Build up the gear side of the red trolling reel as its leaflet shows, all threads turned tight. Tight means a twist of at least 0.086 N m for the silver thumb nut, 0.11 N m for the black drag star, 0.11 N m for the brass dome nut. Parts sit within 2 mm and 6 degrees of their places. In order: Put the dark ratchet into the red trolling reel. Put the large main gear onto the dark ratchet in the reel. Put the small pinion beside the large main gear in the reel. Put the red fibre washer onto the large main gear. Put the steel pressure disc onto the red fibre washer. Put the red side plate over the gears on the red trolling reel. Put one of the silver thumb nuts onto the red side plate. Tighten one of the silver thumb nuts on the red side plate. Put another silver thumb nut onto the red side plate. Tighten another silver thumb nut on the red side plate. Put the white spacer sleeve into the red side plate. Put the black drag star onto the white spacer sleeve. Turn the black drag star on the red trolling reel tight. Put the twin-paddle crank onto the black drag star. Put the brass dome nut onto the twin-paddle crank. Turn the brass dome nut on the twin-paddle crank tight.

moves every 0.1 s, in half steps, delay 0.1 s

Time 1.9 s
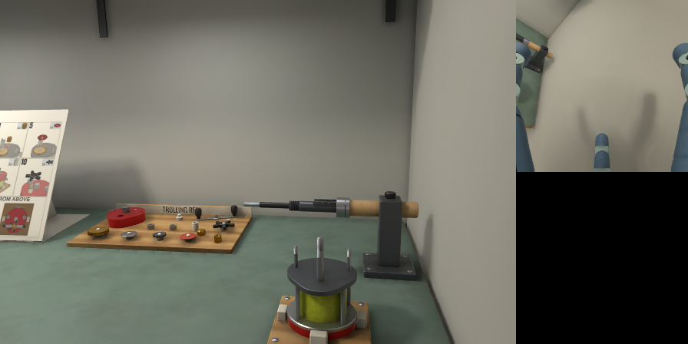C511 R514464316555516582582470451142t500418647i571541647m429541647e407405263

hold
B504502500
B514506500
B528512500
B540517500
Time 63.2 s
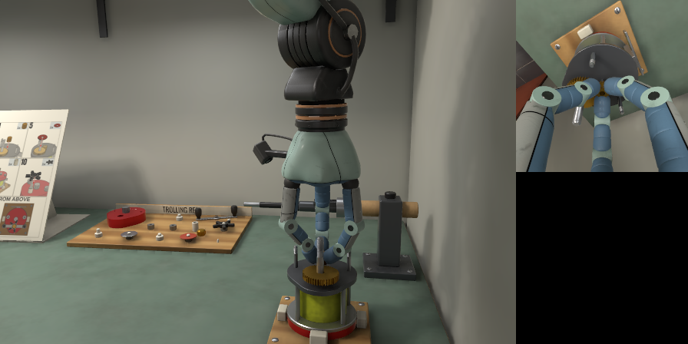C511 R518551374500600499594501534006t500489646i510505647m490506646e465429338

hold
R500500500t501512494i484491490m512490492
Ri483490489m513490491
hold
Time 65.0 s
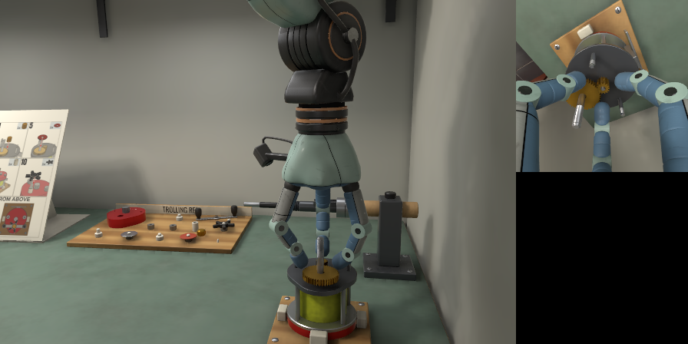C511 R518551374500600499594501534035t500472646i521512647m480512646e465429338

hold
hold
Rt500501500
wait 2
R500496500
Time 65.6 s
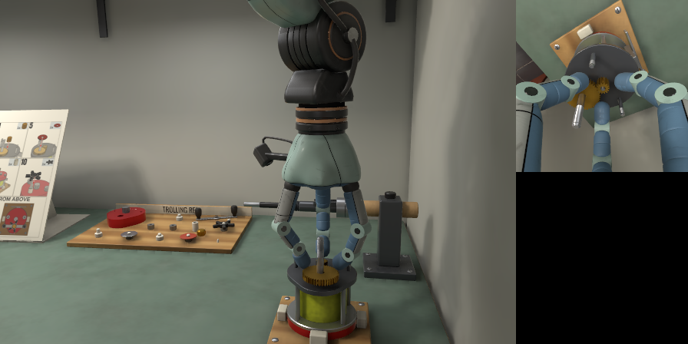C511 R518551374500600499594500534031t500476647i520512647m480512647e465429338

R499480502
R496462503
R491442509503498499500
R483428516504494496500
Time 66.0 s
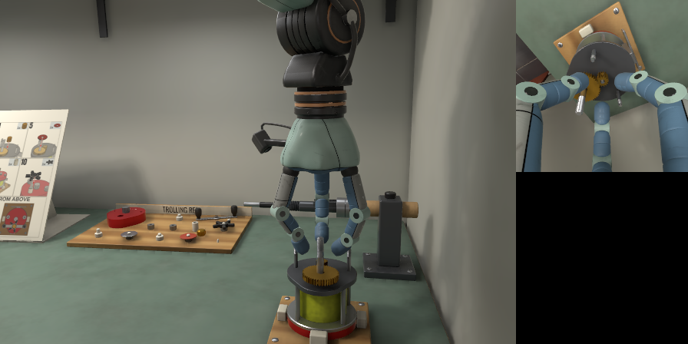C511 R517543375500600500594500534031t500476647i520512647m480512647e461425335

R469420531508486484500
R454422547514480471500
R447434552521478466500
R447450552529476465500
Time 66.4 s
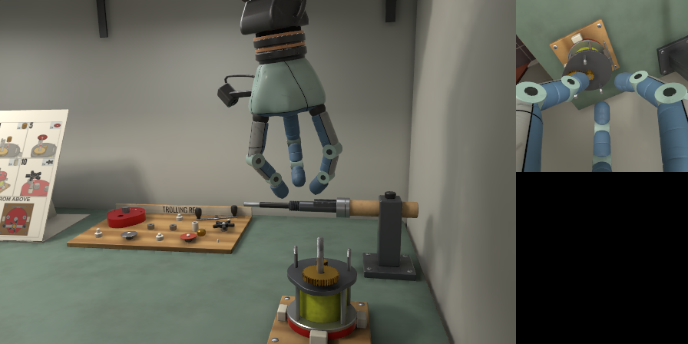C511 R509526385518598512587478545031t500476647i520512647m480512647e446415328

R448462555531472469500
R448468559532470471500
R444474568529468474500
R438480581522464478500
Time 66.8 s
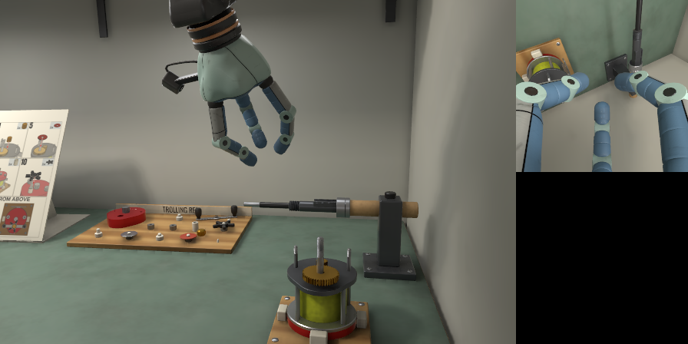C511 R498519399534586539567449554031t500476647i520512647m480512647e435410321

R436490593512462486500
R437502600502462492500
R440520602496462494500
R441536600492464494500
